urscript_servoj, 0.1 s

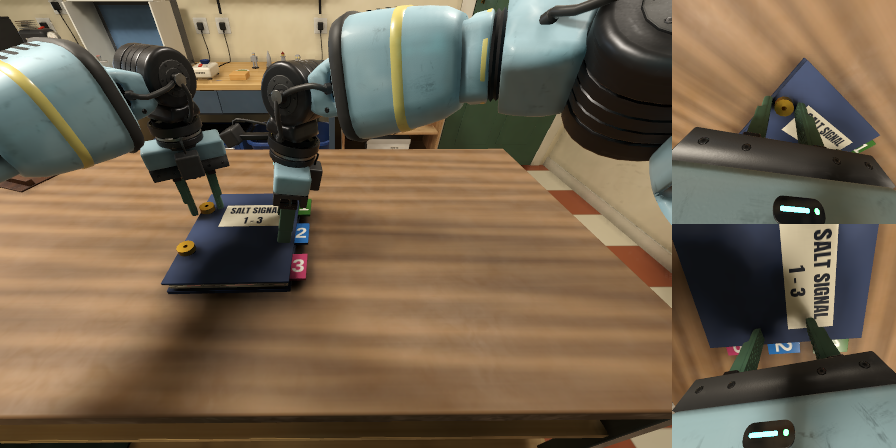R joints 152 7 -121 71 -47 65 142, 598 4 41, 2 21 -98, 100 -4 1, 60. L joints 135 15 -93 54 -82 95 57, 667 140 46, 0 1 -100, 30 -95 -1, 33. Torso joints 272. Base. Head -11 41. Camera 237 -16 340, 74 -14 -66, -19 -98 0
servoj([2.6559, 0.1140, -2.1161, 1.2390, -0.8236, 1.1399, 2.4753]) # right
rq_move(117) # right
servoj([2.3611, 0.2575, -1.6277, 0.9364, -1.4332, 1.6646, 0.9897]) # left
rq_move(179) # left
set_torso([0.272])
set_base([0.000, 0.000, 0.0000])
set_head([-0.1907, 0.7157])

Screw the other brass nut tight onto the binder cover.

servoj([2.6555, 0.1138, -2.1193, 1.2429, -0.8274, 1.1326, 2.4771]) # right
servoj([2.3703, 0.2586, -1.6508, 0.9406, -1.4143, 1.6514, 1.4459]) # left
